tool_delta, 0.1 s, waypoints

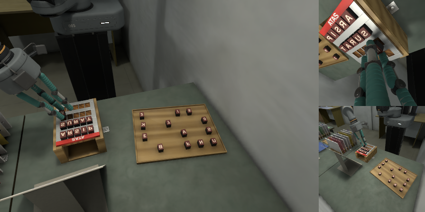R -271 444 406, 37 92 13, -87 39 -31, 26. Camera 562, 4 71 70, 100 -5 0

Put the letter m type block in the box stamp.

R500503507500500501495
